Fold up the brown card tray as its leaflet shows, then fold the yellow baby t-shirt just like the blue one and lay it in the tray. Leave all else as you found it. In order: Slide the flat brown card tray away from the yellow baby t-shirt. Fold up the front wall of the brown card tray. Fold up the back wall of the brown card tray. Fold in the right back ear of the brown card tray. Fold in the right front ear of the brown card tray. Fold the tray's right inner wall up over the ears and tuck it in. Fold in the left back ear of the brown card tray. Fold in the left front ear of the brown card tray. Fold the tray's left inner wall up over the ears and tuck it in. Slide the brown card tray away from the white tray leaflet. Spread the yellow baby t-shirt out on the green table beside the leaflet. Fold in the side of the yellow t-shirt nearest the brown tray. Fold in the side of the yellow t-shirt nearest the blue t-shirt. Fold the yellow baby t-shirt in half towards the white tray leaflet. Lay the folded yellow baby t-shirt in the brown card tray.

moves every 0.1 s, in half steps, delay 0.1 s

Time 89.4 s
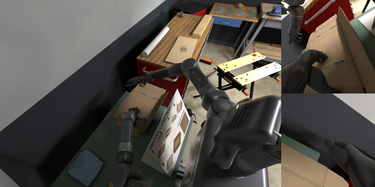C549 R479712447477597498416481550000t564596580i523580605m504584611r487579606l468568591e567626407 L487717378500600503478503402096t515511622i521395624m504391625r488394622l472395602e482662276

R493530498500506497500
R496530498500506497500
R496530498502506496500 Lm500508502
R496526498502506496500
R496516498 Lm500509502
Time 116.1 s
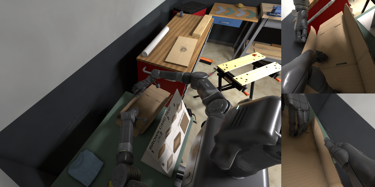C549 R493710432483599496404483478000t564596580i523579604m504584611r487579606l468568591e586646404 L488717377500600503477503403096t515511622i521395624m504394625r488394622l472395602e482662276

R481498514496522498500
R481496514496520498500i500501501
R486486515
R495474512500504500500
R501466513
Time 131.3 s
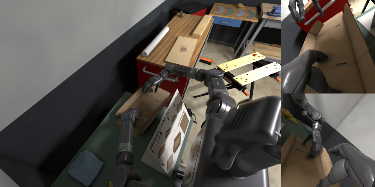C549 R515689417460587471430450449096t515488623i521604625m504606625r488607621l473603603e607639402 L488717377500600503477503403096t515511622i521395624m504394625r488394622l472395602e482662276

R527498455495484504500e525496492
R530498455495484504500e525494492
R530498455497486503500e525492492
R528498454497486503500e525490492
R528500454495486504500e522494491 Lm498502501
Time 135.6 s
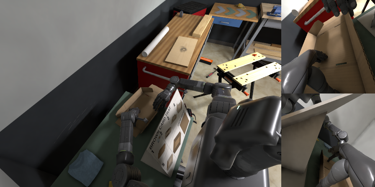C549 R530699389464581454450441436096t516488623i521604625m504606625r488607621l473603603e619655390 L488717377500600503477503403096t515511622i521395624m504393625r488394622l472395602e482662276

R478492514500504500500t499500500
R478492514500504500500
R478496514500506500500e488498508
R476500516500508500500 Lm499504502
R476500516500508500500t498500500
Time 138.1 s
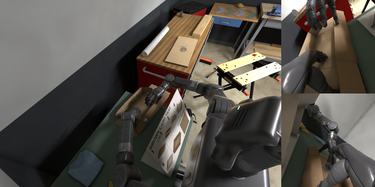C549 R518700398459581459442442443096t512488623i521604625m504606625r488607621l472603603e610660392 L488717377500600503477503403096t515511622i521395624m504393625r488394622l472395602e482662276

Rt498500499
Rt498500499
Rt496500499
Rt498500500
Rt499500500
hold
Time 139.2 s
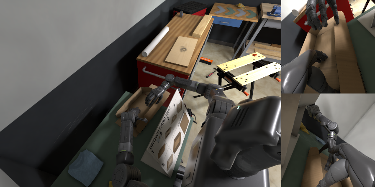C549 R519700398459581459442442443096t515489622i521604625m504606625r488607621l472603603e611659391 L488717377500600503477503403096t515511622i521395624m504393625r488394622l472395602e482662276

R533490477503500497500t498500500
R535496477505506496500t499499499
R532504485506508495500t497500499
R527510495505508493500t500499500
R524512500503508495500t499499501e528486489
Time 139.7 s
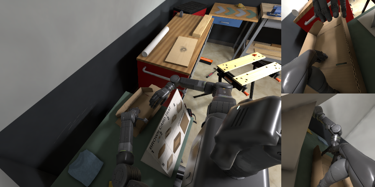C549 R528699393460584464439446442096t513489622i521604625m504606625r488607621l472603603e623653388 L488717377500600503477503403096t515511622i521395624m504393625r488394622l472395602e482662276

R523512501503510495500t500500501e528486489
R521508511503510495500
R517506525503510495500t503500500
R515504535502510496500
R516504536502512496500t502499500
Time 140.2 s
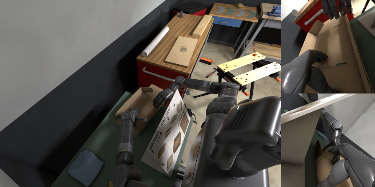C549 R534701397461587470431451447096t514488623i521604625m504606625r488607621l472603603e628651386 L488717377500600503477503403096t515511622i521395624m504394625r488394622l472395602e482662276

R516504536502512496500
R515504535503510497500e506494498
R515504535503510497500e504494499
R515504535502512496500e504494499
R515504535502512496500e504496499
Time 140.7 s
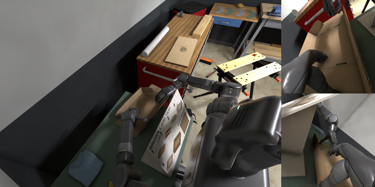C549 R539703407460589476425453453096t515488623i521604625m504606625r488607621l472603603e629650385 L488717377500600503477503403096t515511622i521395624m504394625r488394622l472395602e482662276

R513504533502510496500
R510502523503508497500 L495528491m498504502
R502500509502504499500
hold
R496500501
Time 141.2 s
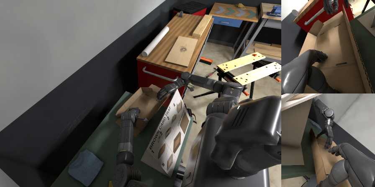C549 R542703413460590480421456458096t515488623i521604625m504606625r488607621l472603603e630650385 L488717377500600503477503403096t515511622i521395624m504394625r488394622l472395602e482662276

hold
hold
R489498509500502497500
R483494517502504496500
R479492521503504495500
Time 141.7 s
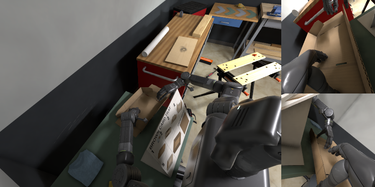C549 R541703414461590480420456459096t515488623i521604625m504606625r488607621l472603603e629649386 L488717377500600503477503403096t515511622i521395624m504394625r488394622l472395602e482662276

R479492519502504493500
R475492517
R474492515500502500500
R472492514e482492516
R470492511 Lm499504501
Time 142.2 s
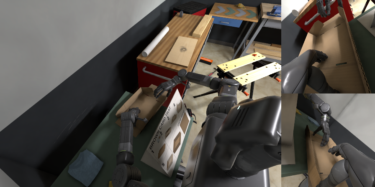C549 R536701419463591482418459461096t516487623i521604625m504606625r488607621l472603603e624647390 L488717377500600503477503403096t515511622i521395624m504394625r488394622l472395602e482662276

R468492507501498499500t498501500
R469492501500496500500
R467492499500496500500
R468492497500496500500t498502501
R468494491500494500500
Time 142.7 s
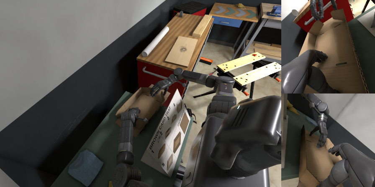C549 R528699420464591481419459459096t515487622i521604625m504606625r488607621l472603603e619646394 L488717377500600503477503403096t515511622i521395624m504394625r488394622l472395602e482662276

R470496484500492500500t498503501
R470496481500492500500
R472496480500492500500t499503500
R475498477500492500500 Lm498504502
R480500475500492500500t500502500e491500505
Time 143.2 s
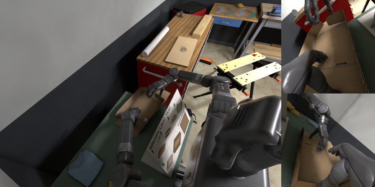C549 R521698415465591479422459453096t514488623i521604625m504606625r488607621l472603603e614648396 L488717377500600503477503403096t515511622i521395624m504394625r488394622l472395602e482662276

R482500473500492500500t501502500
R485500474500490500500
R488500471500490500500t501503501
R492502470500488500500
R493504468500488500500t501503501
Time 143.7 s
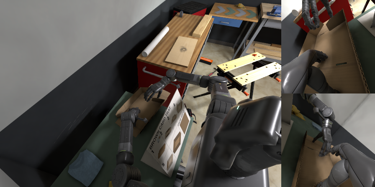C549 R518698408467591476426459446096t515490623i521604625m504606625r488607621l472603603e613649396 L488717377500600503477503403096t515511622i521395624m504394625r488394622l472395602e482662276

R495504473500490500500t501502500
R495502483499494498500
R496500493t501501500
hold
R497500500500500500500
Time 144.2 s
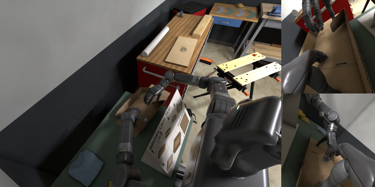C549 R517699403469591474429459442096t515491623i521604625m504606625r488607621l472603603e612650396 L488717377500600503477503403096t515511622i521395624m504394625r488394622l472395602e482662276

hold
hold
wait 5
R499498517500508500500t501500500
R502496536500516500500
R506496543500520500500t501500500
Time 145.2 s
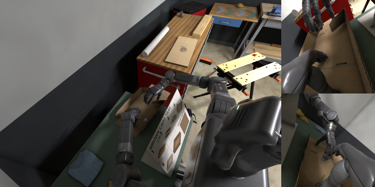C549 R518699407467591476426459446096t516492623i521604625m504606625r488607621l472603603e613649396 L488717377500600503477503403096t515511622i521395624m504394625r488394622l472395602e482662276

R506498543500520500500
R510500536500518500500t500497500e513488499 Lm498504501
R515500529500516500500e517484498
R518502527500516500500t499497500
R518502527500516500500
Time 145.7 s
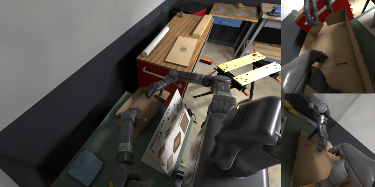C549 R522699416463591481419459459096t515488623i521604625m504606625r488607621l472603603e617646395 L488717377500600503477503403096t515511622i521395624m504394625r488394622l472395602e482662276

R518502527502516499500
R518502527502514499500
R513502533504514502500
R507502542508514503500 Lm499504502
R504502544511514504500e503502497
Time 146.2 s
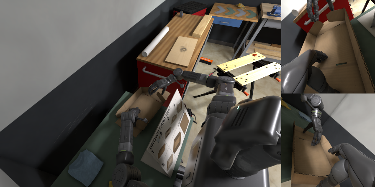C549 R526699425460591489414459469096t515488623i521604625m504606625r488607621l472603603e621646393 L488717377500600503477503403096t515511622i521395624m504394625r488394622l472395602e482662276

R503502546514514504500
R503502546514514504500
R504502544514512504500
R504500547512512505500
R504504544511514504500
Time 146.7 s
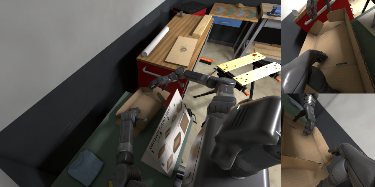C549 R528700438456590505413458474096t515488623i521604625m504606625r488607621l472603603e621649392 L488717377500600503477503403096t515511622i521395624m504394625r488394622l472395602e482662276

R500510540511512501500
R496516535513510499500e491504502
R494518532511508498500e488504505
R497518532511510498500
R497520532511510498500
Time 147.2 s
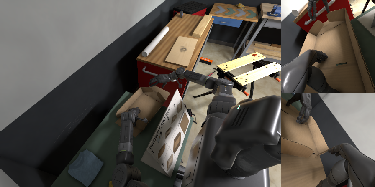C549 R528703448457588519410461479096t515488623i521604625m504606625r488607621l472603603e619651392 L488717377500600503477503403096t515511622i521395624m504394625r488394622l472395602e482662276

R497522532513508497500
R495518534513508497500
R497520530511508498500
R495526518507506499500
R494536505 Lm498504501
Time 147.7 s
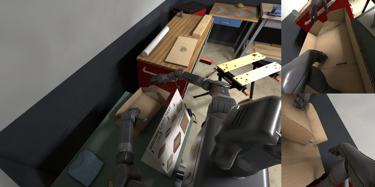C549 R528709456460587530408465481096t515488623i521604625m504606625r488607621l472603603e615655392 L488717377500600503477503403096t515511622i521395624m504394625r488394622l472395602e482662276

R494538502
R494536500
R496522498
hold
hold
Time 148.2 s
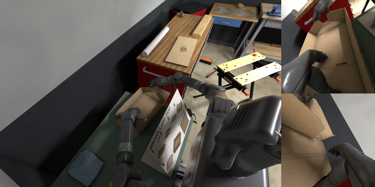C549 R528717456460587531408465481096t515488623i521604625m504606625r488607621l472603603e612660390 L488717377500600503477503403096t515511622i521395624m504394625r488394622l472395602e482662276

hold
Lm498504502
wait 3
L497502500500502500500
L496510495497506500500
L496518493494510500500e502490511
L498516489492514499500t499500500e501482513
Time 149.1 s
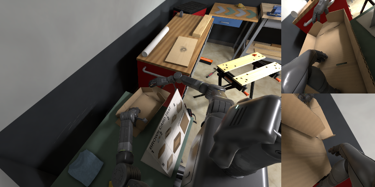C549 R527717456461587530408465481096t515488623i521604625m504606625r488607621l472603603e612660390 L487717378500600503473503404096t519509622i521395624m501395626r488394622l472395602e482661276

R499498498 L496512490492516499500t497500500m501501501e505482517
L499510493494510500500t497499500e506490513
Lt497502501e505494509
L502510493494502500500m503503501
Lt498503500
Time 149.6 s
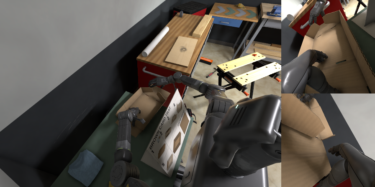C549 R527717456461587530408465481096t515488623i521604625m504606625r488607621l472603603e612660390 L487717377501600502466503406096t516511623i521395624m500393625r487393622l472395602e481659277

Lm504503501
Lt499502499m504503501
Lt499502499m505503501
R496498493 L501510492
R488498484 L496508490494504500500m504503501
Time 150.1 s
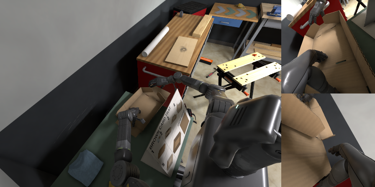C549 R527717456461587530408465482096t515488623i521604625m504606625r488607621l472603603e612660390 L487717377501600502466502406096t515512623i521395624m504394625r488393622l472395602e481659277

R486498478 L495506488494506500500e498488507
R484498476 L495506488496506501500m503504502e494486505
R485498474 L495504488496506501500e497486508
R482498473t504503502 L495504488494506500500m501502501e499486508
R482498473t506505502 L494504490494506500500t500499501e501486510
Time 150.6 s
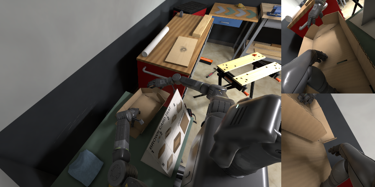C549 R524717451461587531408465481096t511483621i521604625m504606625r488607621l472603603e614660389 L486716376501600502462502408096t515513622i521395624m506398626r488393622l472395602e479656277

R482498473t507507503 L494504490496506501500m500497500e498490507
R481498472t508508504 L495504491496506501500m499496500e499488508
R482496473t507507503 L495502491496506501500m499496500e499488508
R483498475t506507503 L495502491496506501500m499495500e501488510
R483498475 L492500491m499496500e499488508
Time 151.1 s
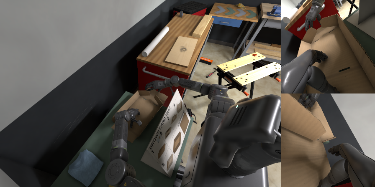C549 R519716445461587531408465481096t515487623i521604625m504606625r488607621l472603603e616659389 L484716374500600500458501409096t515512623i521395624m505396626r488393622l472395602e477654277

R482498473 L492500491497504500500e501490507
R485498474 L493498492497506500500m499497499e502492509
R486498475t502502501 L495498491497506500500
R484498476t501501500 L496496493498506501500m500499499
R487496482t500499500 L496496493500504500500
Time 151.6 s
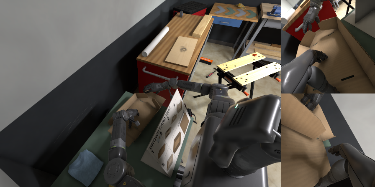C549 R515717439461587530408465481096t518492625i521604625m504606625r488607621l472603603e616657390 L482716373500600499453499412096t515512623i521395624m504391625r488393622l472395602e476652277

Rt498497499 Lm500502500
R500496497t497496499
hold
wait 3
R503496497 L502496499
hold
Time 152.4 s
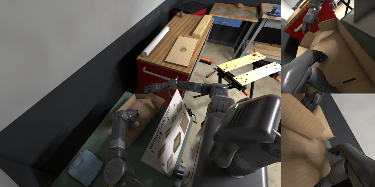C549 R514716438461587530408465481096t516488623i521604625m504606625r488607621l472603603e617657390 L482716372501600499453499412096t515512623i521395624m504393625r488393622l472395602e476652277

hold
L500498497
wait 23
L500500497
L500506497503500500500
L500512497506500500500
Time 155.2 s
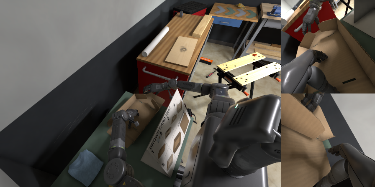C549 R515716438461587530408465481096t516488623i521604625m504606625r488607621l472603603e617657390 L482716372500600500453500412096t515512623i521395624m504393625r488393622l472395602e476653277

L502516496
L502518496
L499518496t501500500
L499518496m500499501
L499520496
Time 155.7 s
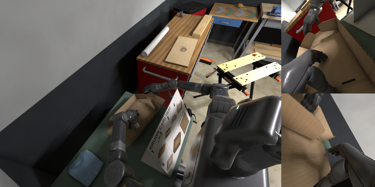C549 R515716437460587530408465481096t516488623i521604625m504606625r488607621l472603603e617657390 L482717373501600503453503412096t515513622i521395624m504395624r488393622l472395602e476654276

hold
Lt501498501m500498502
L499522493
Lm500497502
Lt501497501
hold
Lm500496501
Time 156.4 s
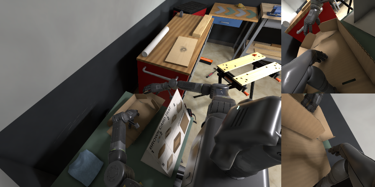C549 R515716437460587531408465481096t516488623i521604625m504606625r488607621l472603603e617657390 L482717373501600504453504412096t515513623i521395624m504395626r488393622l472395602e476655276

R502500499498500501500 Lt502497501
R514498498500498506500
R530498498498498510500
R538496498498498513500 Lm499496500
R540496497498498513500 L500522494
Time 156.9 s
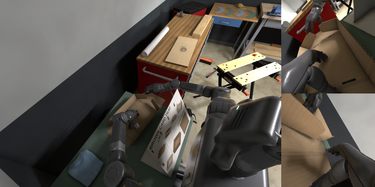C549 R521715437454584529411458481096t516488623i521604625m504606625r488607621l472603603e621662384 L482717373501600504453504412096t515513623i521395624m504395626r488393622l472395602e476655276

R538498488496494514500e521526463 Lm499495500
R535498480492490515500
R533496477492490515500 Lt502497501
R533494477492490515500
R534496475492490515500
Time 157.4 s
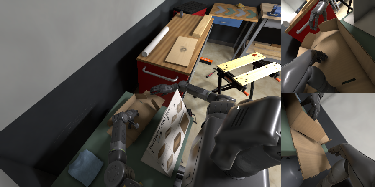C549 R530714431441578520419445477096t516488623i521604625m504606625r488607621l472603603e625669374 L482717373501600504453504412096t515512623i521395624m504394625r488393622l472395602e476654276

R533496477493490517500
R533496477493490517500 Lt502497501m499495500
R534496478490490516500e508508482 Lt502496501
R533496477489490515500
R530498476491490514500 L500522497
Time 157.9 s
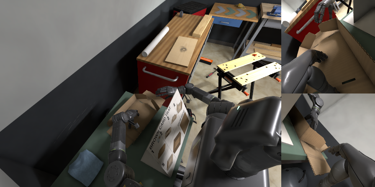C549 R540712425428569509431432475096t516488623i521604625m504606625r488607621l472603603e628672368 L482717372500600504453503412096t515512623i521395624m504394625r488393622l472395602e476654276

R519504473488490516500e490522480 Lt503495501
R508508469483490517500e479532479 Lm499495500
R501510467482490516500e477530480
R496508471482492513500e475528484
R478504484488494508500e469524492 Lt502496500m499495500
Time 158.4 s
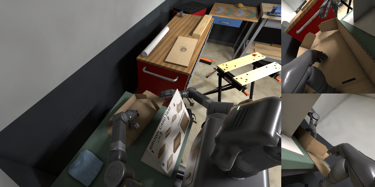C549 R542714416419558494444420480096t516488623i521604625m504606625r488607621l472603603e623679363 L482717372500600503453503412096t515512623i521395624m504393625r488393622l472395602e476654276

R461502495496494501500e467518505
R450500501500494500500e471510515
R454500503 Lt502496501
R473498503502498499500 Lt502495502
hold
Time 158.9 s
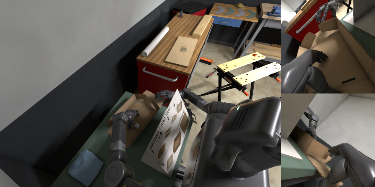C549 R533714415418557490446419479096t516487623i521604625m504606625r488607621l472603603e617682365 L482717373500600503453503412096t516512622i521395624m504393625r488393622l472395602e476654276

L502520496
Rt499501500 Lt502495501m499495501
Lt502496501
hold
Rt499502501
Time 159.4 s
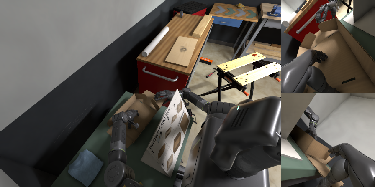C549 R533714415419557490446419479096t516486622i521604625m504606625r488607621l472603603e617682365 L482717372500600504453503412096t515512622i521395624m504393626r488393622l472395602e476654276

R496500501t499502501 Lm499496500
L500522497
Rt499502500
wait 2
Rt499499500
Rt500498500
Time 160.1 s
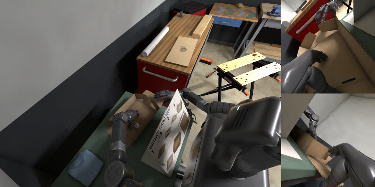C549 R533714415419557490446419479096t515489623i521604625m504606625r488607621l472603603e617682365 L482717373501600504453503412096t516512623i521395624m504393626r488393622l472395602e476654276

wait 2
Lt501496500
Lm499496499
Rt500502501
Lt501496501
Lm499497500
